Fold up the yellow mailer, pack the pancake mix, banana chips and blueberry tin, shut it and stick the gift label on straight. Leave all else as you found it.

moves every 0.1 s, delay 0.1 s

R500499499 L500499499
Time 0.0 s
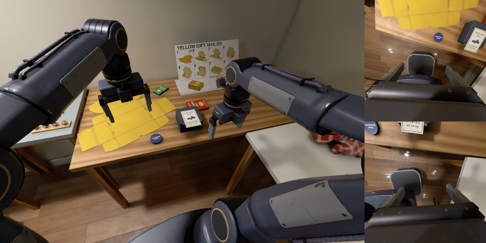C547 R538609342500600500590500543110e564537270 L458589344500600500590500543110e438540268

B504500499
B513499495
B526499489
L499501501 B538498484
B548497481
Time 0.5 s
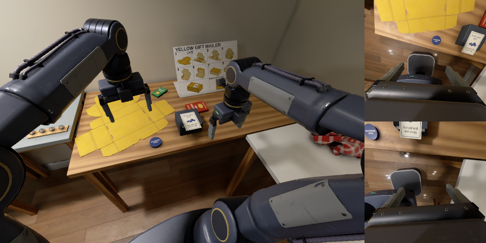C547 R538609342500600500590500543110e565537269 L458589344500600500590500543110e438540267

B555496478
B562496475
R499500500 B564496475
B561496476
B557496477
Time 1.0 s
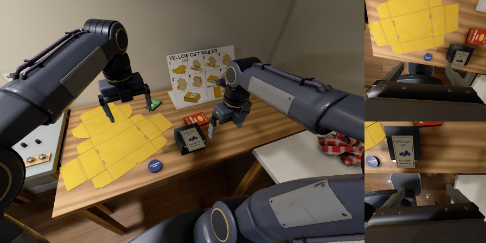C547 R538609342500600500590500543110e566537267 L458590343500600500590500543110e439540264

B552497479
B542498483
B532498487
B519499493
hold
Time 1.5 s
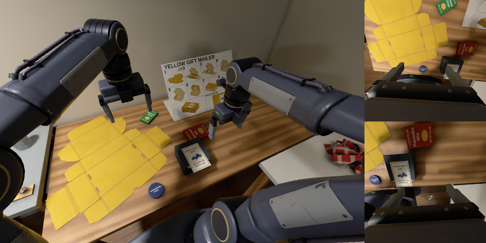C547 R538609341500600500590500543110e565537268 L458589343500600500590500543110e439540266

hold
hold
hold
hold
hold
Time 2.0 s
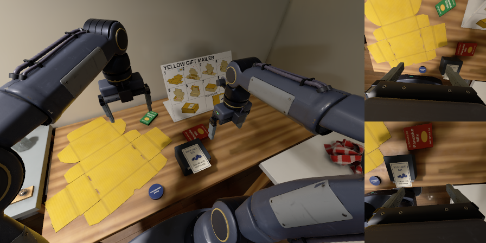C547 R538609342500600500590500543110e564537270 L458589344500600500590500543110e438540268

hold
R475506498500488502460 L485509493500498500460
R451513498501476503460 L471518489501497499460
R440515498501472503460 L463522487501496499460
R440514498501472504500 L465522486501496499500
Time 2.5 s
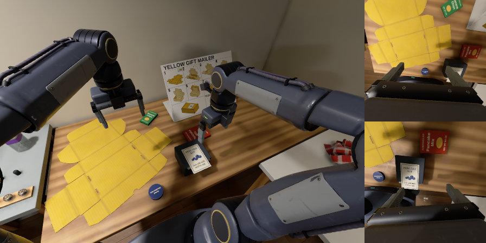C547 R525613342497600500579502562110e564536274 L450595341501600500589499545110e434539265

R441515498501472505460 L466522487501496499500
R442515497501472505460 L466521487500496499460
R441515498501472505469 L465521486500496500464
R441515498501472504500 L465521487501496500500
R442515498501472504500 L466521487501496499500
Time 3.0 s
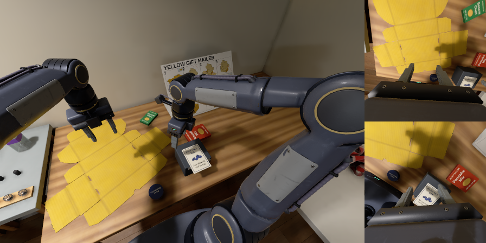C547 R493622341490600498536506593058e557537294 L431607334502600501585498552051e426537257

R442515499501472505500 L466521487501496499500
R442515499501472505500 L466521487501496500500
R443515498501472504500 L467521488500497500500
R443515499501472504500 L467521488500497499500
R442516499500472505500 L466522487501496499500
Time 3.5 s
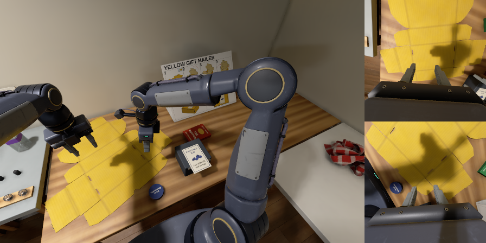C547 R461630341486599492483505598044e540543316 L413619328503600503582496558050e420538252

R447521497501473505500 L467521487501496500500
R453529495501473504500 L467521487501496500500
R469541493501473504500 L468521488501496499500
R485550491501474504500 L467521488500496499500
R497539494501484503500 L468522488500496500500
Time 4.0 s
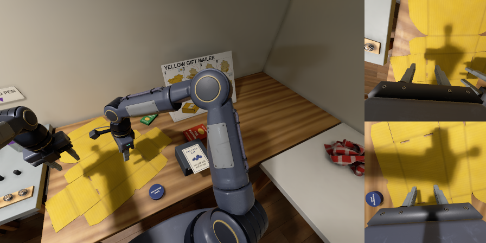C547 R437647338485598485436502577044e518557332 L395631321505600505577493564050e415539251

R501522497 L469524488501496500500
R502511499 L474527492501496499500
R501509500 L480533496501496499500
R501508500500500500500 L490538502501496500500
R502510500 L500537506500497500500
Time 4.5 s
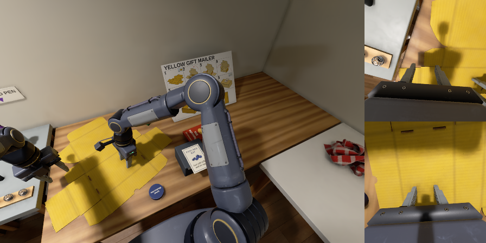C547 R437657337484597484429500570044e514563337 L380647318506600506572491569050e408544256

R502512500 L502522506500498500500
R502514500 L501507502
R502515499500500500500
hold
hold
hold
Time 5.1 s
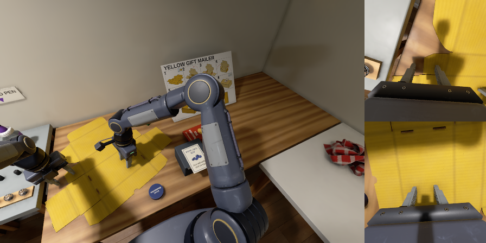C547 R436657337484597484429500570044e514563337 L380656320506600506570491571050e405548263

hold
L500498500
hold
L501498500
hold
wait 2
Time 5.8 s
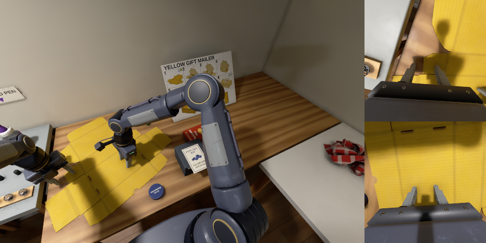C547 R436657337484597484429500570044e514563337 L381655320506600506570491571050e405547262

R502514499 L503503504
R502513499 L507506509
L507506508
R502512499 L505505505
L504502504
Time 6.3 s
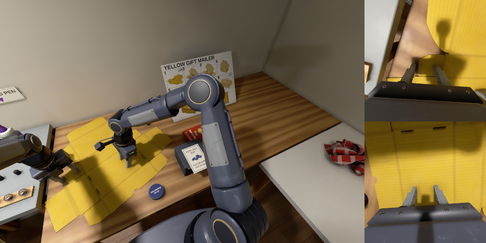C547 R436657337484597484429500570044e514563337 L383657322506600506570491571050e405548265

L505502505
L506501505
L506500505
L504496503
L504491503
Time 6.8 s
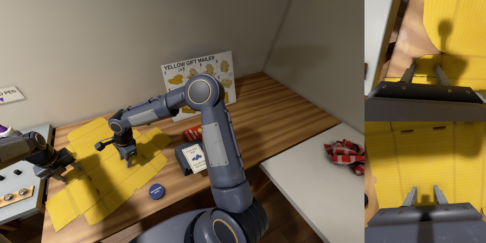C547 R437657337484597484429500570044e514563337 L384657324505600505570492571051e407549266

L505485504
L506483505
L508482507
L510483508
L512485510
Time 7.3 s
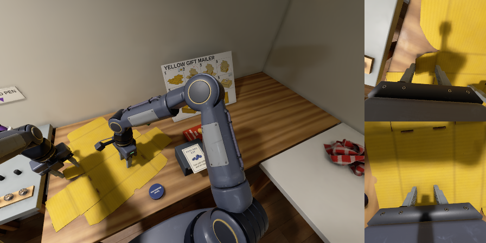C547 R437657337484597484429500570044e515563337 L385650325505600505570493571052e408547264

L514488512
L518491516502501497500
L521494520504501496500
L524501523505500495500
L526510525506500494500
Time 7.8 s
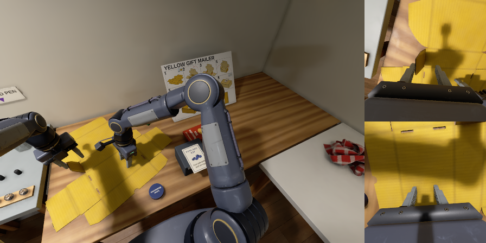C547 R436657338484597485429500570044e514563338 L392642332507600507570490571052e411545264

L524520523506501494500
L519528518505501494500
L511533510504500495500
R503512500 L508526509505500495500
L508516507505500496500
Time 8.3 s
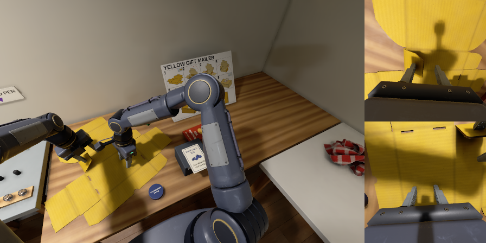C547 R437657337484597484429500570044e515563337 L402650342515598514569479570050e411548270

L505513504504500497500
L503508502
hold
hold
L496489495497500503500
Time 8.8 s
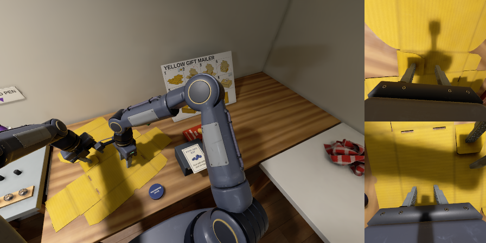C547 R436657337484597484429500570044e514563337 L403654343518597518568474569050e408551272

L490478488493500506500
L485477479492500508500
L486483469492500508500
L503491458495500505500
L523498450
